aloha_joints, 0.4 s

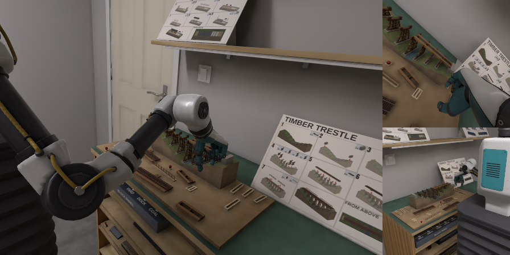R joints 14 33 106 27 -80 10, 500 -388 129, 1 -3 -100, 100 -4 1, 27, tips 15 18 125, 15 76 125, 6 43 74, -10 40 66, -21 39 59. Torso joints 410. Base. Camera -37 -742 462, 74 59 -32, 65 -76 9
[0.246, 0.569, 1.858, 0.475, -1.405, 0.178, 0.28, 0.015, 0.018, 0.125, 0.015, 0.076, 0.125, 0.006, 0.043, 0.074, -0.010, 0.040, 0.066, -0.021, 0.039, 0.059, 0.410, 0.000, 0.000, 0.000]

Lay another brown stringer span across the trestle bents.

[-0.203, 0.960, 1.986, 0.665, -1.004, 0.434, 0.28, 0.015, 0.017, 0.125, 0.015, 0.076, 0.125, 0.006, 0.044, 0.074, -0.010, 0.040, 0.066, -0.021, 0.040, 0.059, 0.410, 0.000, 0.000, 0.000]
